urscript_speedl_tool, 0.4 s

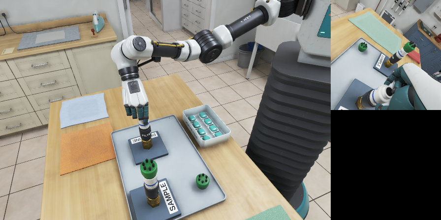R -100 481 549, 0 100 0, 31 0 -95, 25, tips 15 19 124, 15 74 125, 6 44 74, -10 41 66, -21 39 60. Base. Camera 656, -3 64 77, 100 5 0

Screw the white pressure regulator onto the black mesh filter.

speedl(in_tool([0.001, 0.002, -0.001, 0.00, 0.01, 0.02]), a=5)
rq_move(207)
set_thumb([0.000, 0.012, 0.000])
set_index([0.000, -0.008, 0.000])
set_middle([0.000, 0.000, 0.000])
set_ring([0.000, 0.000, 0.000])
set_little([0.000, 0.000, 0.000])
set_base([0.000, 0.000, 0.000])
